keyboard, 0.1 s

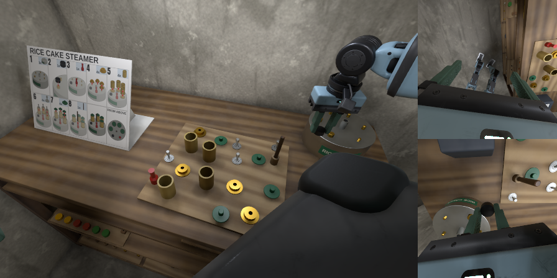R 321 389 432, 0 100 -1, -99 0 11, 29. L -292 245 42, 0 100 0, 62 0 78, 110. Base. Head -36 45. Camera 536, 0 71 71, 100 0 0

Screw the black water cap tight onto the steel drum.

R> d16 f7 w8 q3 x10
